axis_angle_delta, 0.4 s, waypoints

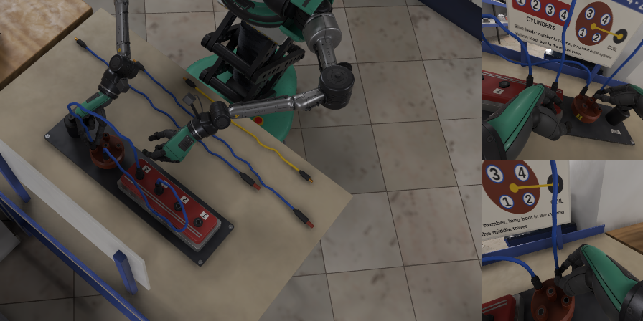R 795 -6 108, 49 48 -73, 78 -61 12, 1, tips 18 37 124, 16 60 126, 7 45 63, -10 43 56, -22 42 51. L 704 118 105, 27 -75 -60, -94 -34 0, 15, tips 14 -25 124, 16 -68 125, 6 -43 74, -10 -40 66, -21 -39 59. Base. Camera 1173 629 1559, -37 -18 -91, -61 78 10

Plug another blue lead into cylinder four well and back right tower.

right position: -0.1 0.2 0.2; rotation: -0.06 0.97 0.24 0.6; gripper: 0.0; thumb: 0.1 2.8 -1.4; index: 0.6 -3.2 -1.6; middle: 0.0 0.0 0.0; ring: 0.0 0.0 0.0; little: 0.1 -0.1 0.1
left position: 0.0 0.0 0.0; rotation: 0.03 0.03 1.00 0.2; gripper: 1.6; thumb: 0.0 0.0 0.0; index: 0.0 0.0 0.0; middle: 0.0 0.0 0.0; ring: 0.0 0.0 0.0; little: 0.1 0.0 0.0
base: 0.0 0.0 0.0
